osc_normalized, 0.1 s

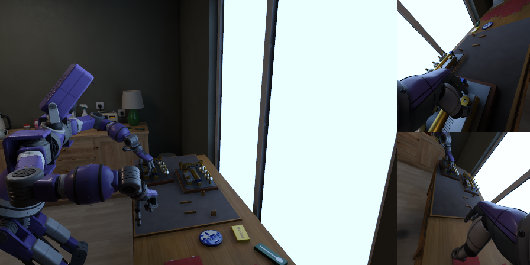R 471 -430 205, 0 0 -100, 54 84 0, 47, tips 15 4 124, 15 89 126, 7 43 74, -10 40 66. L 507 248 82, 0 0 -100, -85 53 0, 30, tips 15 -25 125, 24 -69 126, 6 -70 125, -10 -40 66. Base. Camera 453 -1262 748, 25 93 -27, 97 -26 0

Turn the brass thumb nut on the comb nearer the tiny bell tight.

[0.000, 0.000, 0.000, 0.000, 0.000, 0.000, 0.02, 0.000, 0.000, 0.000, 0.000, 0.000, 0.000, 0.000, 0.000, 0.000, 0.000, 0.000, 0.000, 0.000, 0.000, 0.000, 0.000, 0.003, 0.206, 0.61, 0.000, 0.000, 0.000, 0.000, 0.000, 0.000, 0.000, 0.000, 0.000, 0.000, 0.000, 0.000, 0.000, 0.000, 0.000]
